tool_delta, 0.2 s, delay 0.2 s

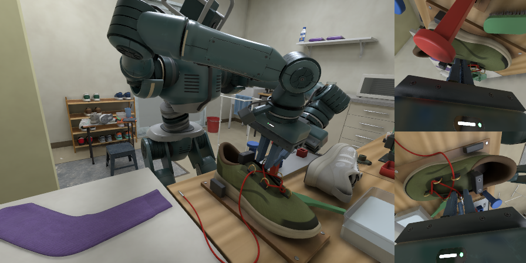R 171 197 403, -1 96 28, -55 -24 80, 16. L 205 206 428, -66 72 -23, 55 25 -79, 5. Base. Camera 1129, 1 31 95, 100 -5 0

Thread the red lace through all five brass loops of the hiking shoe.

R479500485500479501500 L502499475500521500495 B500500500
